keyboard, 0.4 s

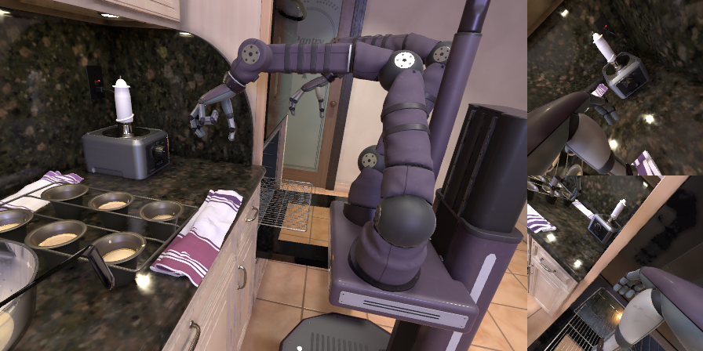R 198 190 1192, -2 100 4, -100 -2 5, 102, tips 15 -13 141, 21 103 141, 4 105 141, -12 104 136, -28 106 121. L -128 212 832, -1 100 -1, 98 1 -21, 79, tips 15 6 141, 24 -87 141, 6 -87 141, -9 -32 70, -22 -32 63. Camera 748, 3 37 93, 100 -7 0

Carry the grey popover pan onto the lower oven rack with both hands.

R> a20 f8 s94 i1 q14 z5 thumb 0 -5 -1 L> a2 s42 j1 x29 thumb 0 -14 0 index 0 16 0 middle 0 16 0
